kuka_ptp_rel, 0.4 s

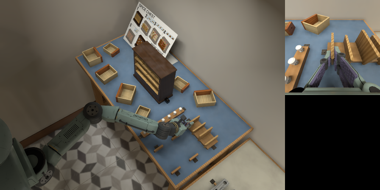R joints -21 97 101 75 -47 -55 106, 1016 -166 44, 82 0 -58, 0 -100 0, 7. Torso joints 598. Base. Camera 386 -595 1339, 34 47 -82, 81 -58 0

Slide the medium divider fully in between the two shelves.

PTP_REL {A1 -0.01, A2 0.58, A3 0.00, A4 0.03, A5 -0.64, A6 -0.04, A7 0.18}
GRIP(0.0)
